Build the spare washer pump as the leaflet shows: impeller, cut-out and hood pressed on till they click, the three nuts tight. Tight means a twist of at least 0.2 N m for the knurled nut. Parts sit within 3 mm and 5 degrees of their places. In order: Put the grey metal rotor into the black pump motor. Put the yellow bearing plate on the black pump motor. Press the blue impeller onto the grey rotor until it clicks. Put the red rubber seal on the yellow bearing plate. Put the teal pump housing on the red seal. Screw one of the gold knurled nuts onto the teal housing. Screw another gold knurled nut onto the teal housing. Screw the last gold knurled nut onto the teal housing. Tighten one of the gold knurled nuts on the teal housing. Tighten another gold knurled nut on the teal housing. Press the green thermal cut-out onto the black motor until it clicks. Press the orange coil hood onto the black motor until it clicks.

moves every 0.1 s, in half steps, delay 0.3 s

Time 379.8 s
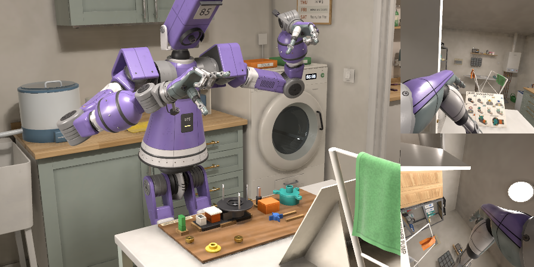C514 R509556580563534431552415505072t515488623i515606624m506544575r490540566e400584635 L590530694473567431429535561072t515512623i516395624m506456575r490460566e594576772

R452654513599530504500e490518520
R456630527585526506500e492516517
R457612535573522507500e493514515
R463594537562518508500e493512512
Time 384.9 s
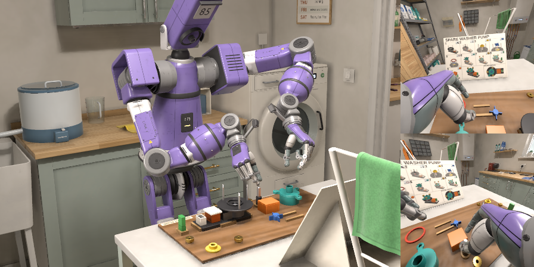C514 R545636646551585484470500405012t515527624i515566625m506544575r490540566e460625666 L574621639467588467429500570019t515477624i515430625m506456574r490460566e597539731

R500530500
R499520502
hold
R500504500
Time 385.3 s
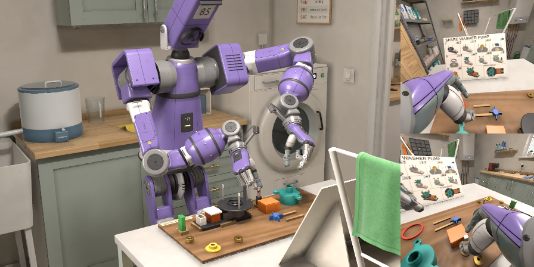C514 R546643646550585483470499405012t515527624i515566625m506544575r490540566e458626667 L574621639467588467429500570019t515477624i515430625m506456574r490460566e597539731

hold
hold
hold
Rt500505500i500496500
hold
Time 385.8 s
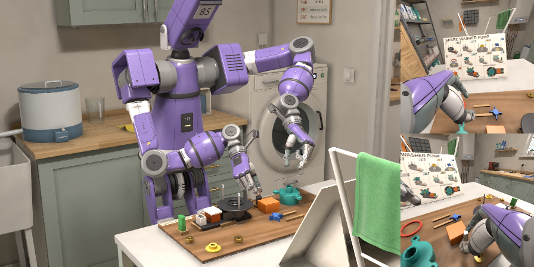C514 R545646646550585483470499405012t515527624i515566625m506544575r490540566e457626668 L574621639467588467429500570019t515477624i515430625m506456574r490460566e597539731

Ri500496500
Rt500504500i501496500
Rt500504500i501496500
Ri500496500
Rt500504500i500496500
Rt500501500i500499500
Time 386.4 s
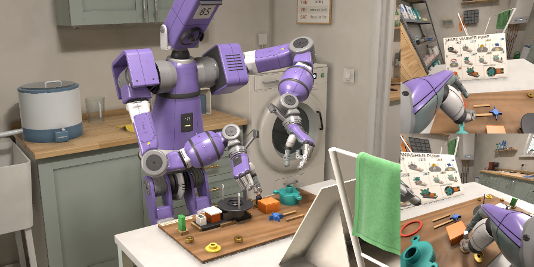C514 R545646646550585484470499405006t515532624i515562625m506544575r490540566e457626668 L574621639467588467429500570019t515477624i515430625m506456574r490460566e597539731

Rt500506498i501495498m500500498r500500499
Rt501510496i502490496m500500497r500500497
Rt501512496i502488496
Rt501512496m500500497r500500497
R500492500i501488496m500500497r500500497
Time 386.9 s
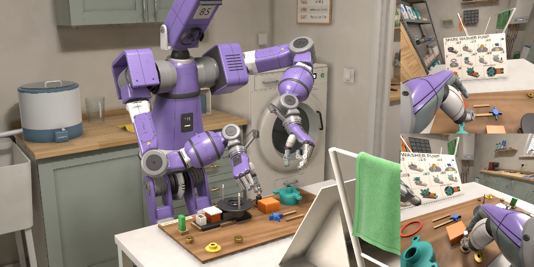C514 R545645646550585484470499405001t515535625i516559626m506544574r490540566e458626668 L574621639467588467429500570019t515477624i515430625m506456574r490460566e597539731

R498480499t501512496m500500497
R498458499m500500497r500500497e513492487
R497436498t502513496m500500497r500501497e519486482
R492420491i502488495m500500497e520484478
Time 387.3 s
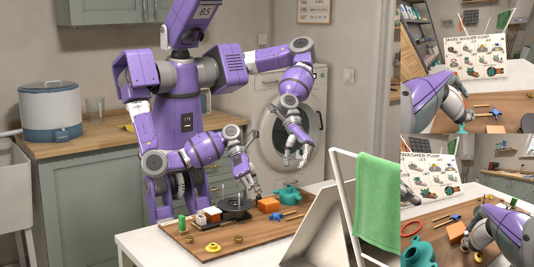C514 R545645646550585484470499405000t515536624i516558625m506544570r490541562e458626668 L574621639467588467429500570019t515477624i515430625m506456574r490460566e597539731

R480410477m500500497r500501497e515480471
R466416463e503480464
R456420453m500500497r500501498e494488475 L498500499
R445436444e483500489
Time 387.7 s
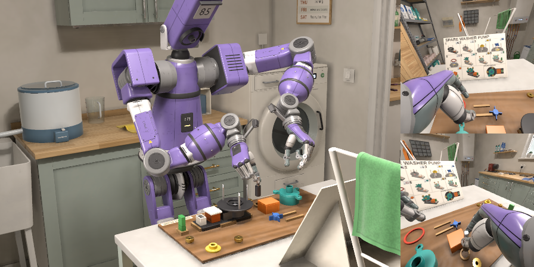C514 R545633645550585483470499405000t515536624i516557625m506544567r490541559e461624665 L574621639467588466429500570019t515477624i515430625m506456574r490460566e597539731

R437458435
R438494436
R448530444
R463556460
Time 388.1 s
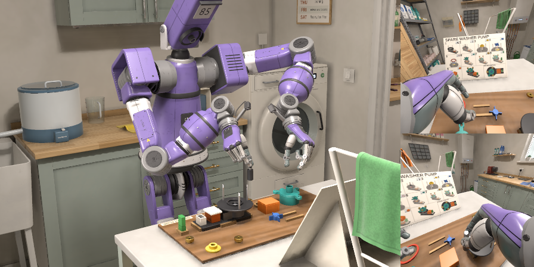C514 R536617636550585484470500405000t515536624i516557625m506544564r490542556e460622660 L574621639467588467429500570019t515477624i515430625m506456574r490460566e597539731

R476566476
R489556489e457510512
R495540496e474506507
R498522499e486502504
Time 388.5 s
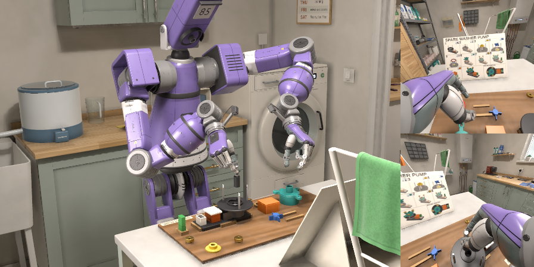C514 R526620626550585484470500405000t515536624i516557625m506544563r490543556e447624659 L573621639467588467429500570019t515477624i515430625m506456574r490460566e597539731

Re495502503
R500502500
hold
hold
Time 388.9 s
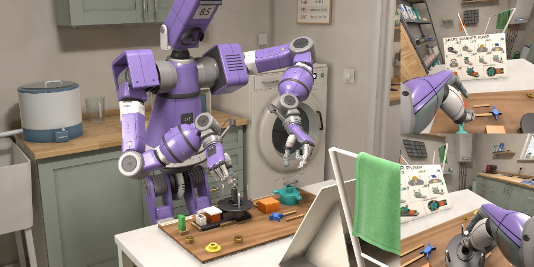C514 R524630623550585484470499405000t515536624i516557625m506544563r490543556e441625661 L574621639467588467429500570019t515477624i515430625m506456574r490460566e597539731

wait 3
R502502501
hold
R502506501
R503506500502500501500
R503508500
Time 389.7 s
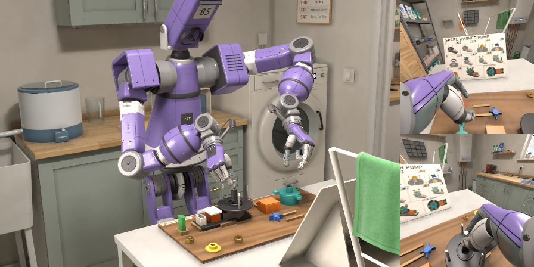C514 R524631623550585484470499405000t515536624i516557625m506544563r490543556e441625661 L574621639467588467429500570019t515477624i515430625m506456574r490460566e597539731

R503506500
R500508500
R499508502
R499508502
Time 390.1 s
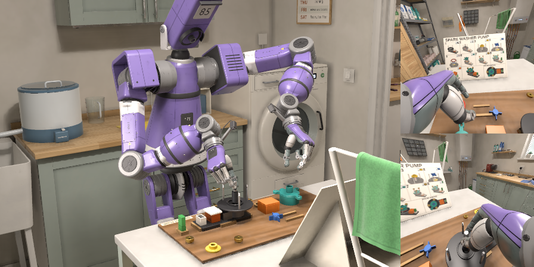C514 R524632623550585484470500405000t515536624i516557625m506544563r490543556e441626661 L573621639467588467429500570019t515477624i515430625m506456574r490460566e597539731

R500506500
hold
hold
hold
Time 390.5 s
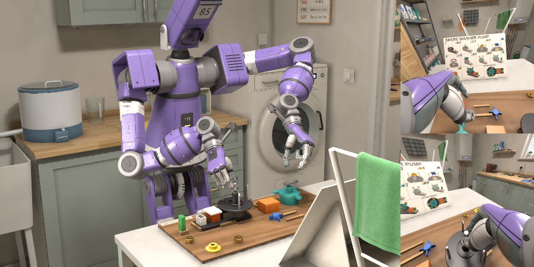C514 R524633623550585484470500405000t515536624i516557625m506544563r490543556e440626662 L574621639467588467429500570019t515477624i515430625m506456574r490460566e597539731

R500504500
R500510500
R500518500
R500522500
R500524500
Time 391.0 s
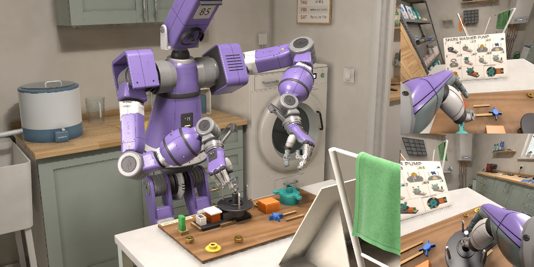C514 R524634623550585484470500405000t515536624i516557625m506544563r490543556e440626662 L574621639467588467429500570019t515477624i515430625m506456574r490460566e597539731

R499524502
R500522500e492500501
R500518500
R500512500
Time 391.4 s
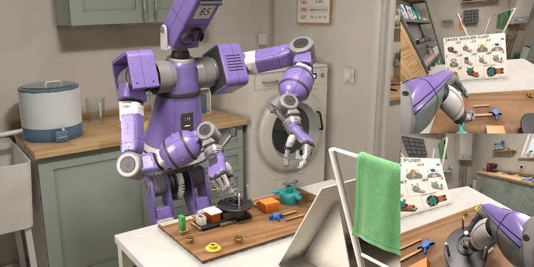C514 R524638623549585484470500405000t515536624i516557625m506544563r490543556e439627664 L574621639467588467429500570019t515477624i515430625m506456574r490460566e597539731

hold
R500502500
hold
hold
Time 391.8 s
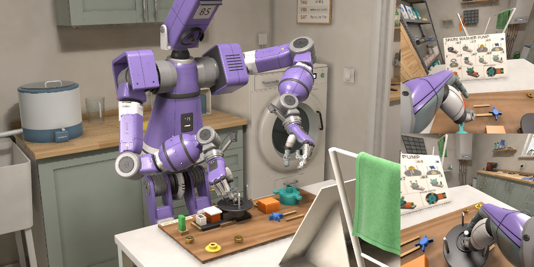C514 R524642623550585484470500405000t515536624i516557625m506544563r490543556e437627664 L574621639467588467429500570019t515477624i515430625m506456574r490460566e597539731

R500500500
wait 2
R500500500501502498500t501507498i501494498
Rt499500500i500499500
Rt500499500i500501500
Rt500498500i500501500
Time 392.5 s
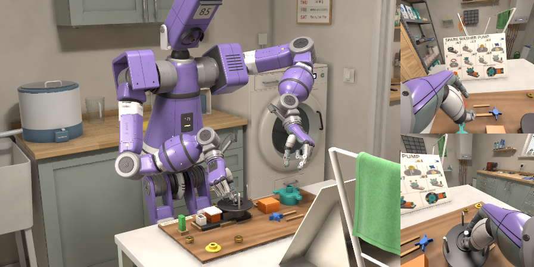C514 R524643623550585484470500405000t515536624i516557625m506544563r490543556e437627664 L574621639467588467429500570019t515477624i515430625m506456574r490460566e597539731

R500492500t501498500i500502500
R500482500499498502500t500497500i499503500
R498456496500494503500t500491500i499509500m500500503r500499504
R496438489502490507500t500489500i499511500m500499504r500499505
R494442475503480512500m500498506r500499505e507474449
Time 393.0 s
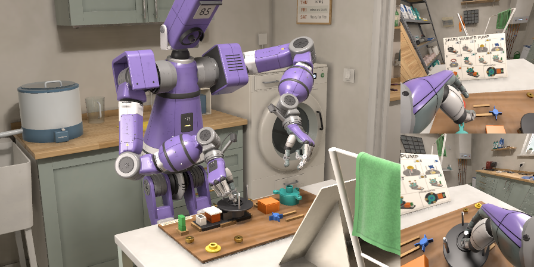C514 R524643623550585484469501405003t515534624i516559625m506544563r490543556e437627664 L574621639467588467429500570019t515477624i515430625m506456574r490460566e597539731

R491458463504468518500t500495500i500505500m500500507r500499505e493464438
R487480452503458525500m500500506r500499505
R485490448502452530500m500502504
R485496445499450530500t500499500m500500502
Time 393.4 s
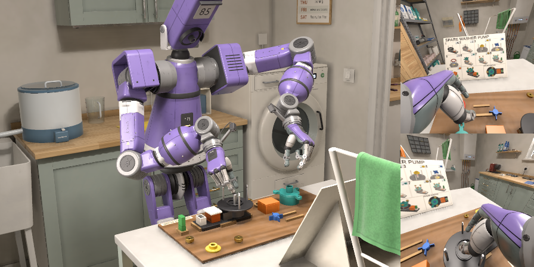C514 R524633622548587487474500404016t515525624i515569625m506543566r490542560e439624658 L573621639467588466429500570019t515477624i515430625m506456574r490460566e597539731

R486496443496448530500r500500501
R485498445494448531500m500500501
R485500448492450529500
R485500448489448527500
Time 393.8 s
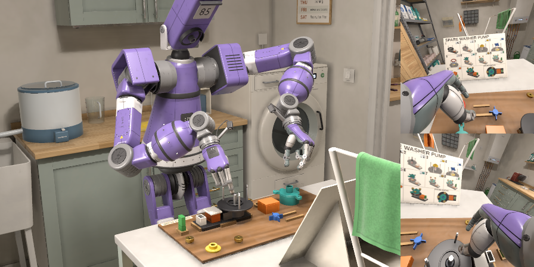C514 R520630612530595502508500400021t515522624i515572625m507544573r490540565e435615646 L573621639467588466429500570019t515477624i515430625m506456574r490460566e597539731

R485500448486448527500
R484498446482448526500
R486500450481448524500
R484500452478450521500
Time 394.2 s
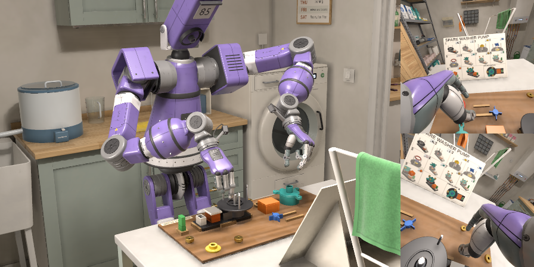C514 R517630601508600504543500410021t515521624i515572625m507543574r490540566e432606638 L574621639467588467429500570019t515477624i515430625m506456574r490460566e597539731

R483500451477450520500
R480500451475448519500
R480502451474448517500
R482510452472448513500
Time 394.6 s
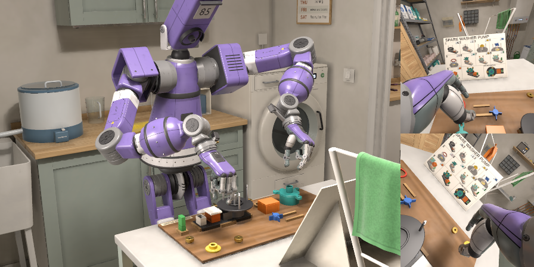C514 R513630590492599491572500431021t515521624i515572625m507543574r490540566e429599632 L574621639467588467429500570019t515477624i515430625m506456574r490460566e597539731

R480522454471450511500
R481542460474456507500
R483562466478464505500
R490574477486476502500
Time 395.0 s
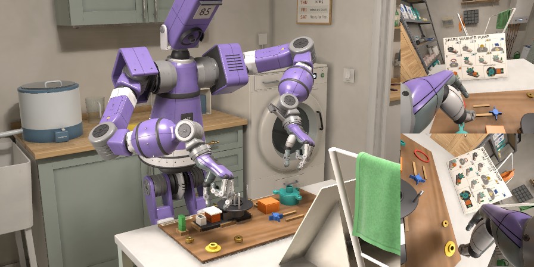C514 R509630579487594468592500462022t515521624i515572625m507543574r490540566e425594630 L574621639467588467429500570019t515477624i515430625m506456574r490460566e597539731

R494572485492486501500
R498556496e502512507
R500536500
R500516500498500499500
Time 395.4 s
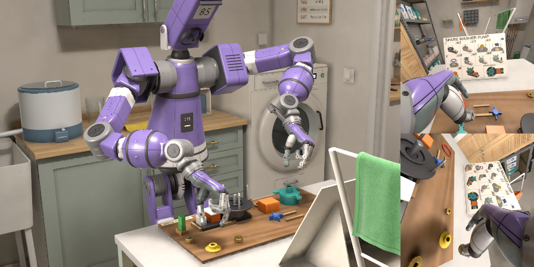C514 R506639572493588453599500485022t515521624i515572625m507543574r490540566e421595632 L573621639467588467429500570019t515477624i515430625m506456574r490460566e597539731

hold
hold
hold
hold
